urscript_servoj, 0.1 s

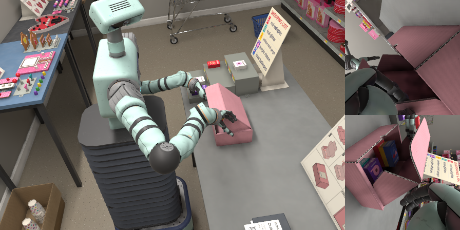R joints 45 84 -54 137 45 -46 16, 442 -218 964, 61 -18 -77, 32 95 3, 67, tips 13 -1 105, 18 79 105, 3 79 105. L joints -1 14 -17 122 69 -43 -117, 442 75 918, 97 -19 -14, 19 98 1, 0, tips 12 -29 103, 17 -39 103, 4 -39 104. Torso joints 264. Base. Camera 211 -1153 1832, 0 78 -63, 99 -10 -12
servoj([0.7805, 1.4596, -0.9469, 2.3837, 0.7771, -0.7942, 0.2872]) # right
rq_move(43) # right
set_thumb([0.013, -0.001, 0.105]) # right
set_index([0.018, 0.079, 0.105]) # right
set_middle([0.003, 0.079, 0.105]) # right
servoj([-0.0185, 0.2461, -0.2927, 2.1213, 1.2102, -0.7470, -2.0465]) # left
rq_move(255) # left
set_thumb([0.012, -0.029, 0.103]) # left
set_index([0.017, -0.039, 0.103]) # left
set_middle([0.004, -0.039, 0.104]) # left
set_torso([0.264])
set_base([0.000, 0.000, 0.0000])

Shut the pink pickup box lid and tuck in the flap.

servoj([0.9021, 1.4542, -0.9746, 2.3399, 1.0271, -0.8550, 0.3031]) # right
rq_move(42) # right
set_index([0.017, 0.079, 0.105]) # right
servoj([-0.0143, 0.2486, -0.2924, 2.1163, 1.2138, -0.7526, -2.0397]) # left
set_thumb([0.015, -0.051, 0.093]) # left
set_index([0.016, -0.022, 0.092]) # left
set_middle([0.004, -0.031, 0.099]) # left
set_base([0.000, 0.000, 0.0001])
